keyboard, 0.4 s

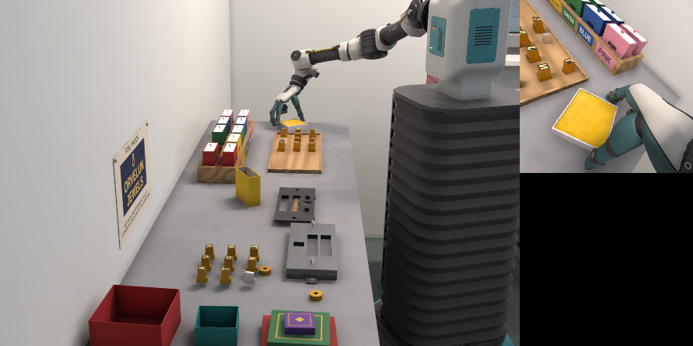R 111 709 2570, 10 97 -22, -90 0 -44, 96, tips 15 -12 123, 23 105 124, 6 107 125, -10 41 66, -21 39 59. Base. Camera 738, 0 34 94, 100 0 0

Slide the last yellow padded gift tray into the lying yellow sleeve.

> f1 x12 thumb 0 12 1 index 0 -13 1 middle 0 -12 0
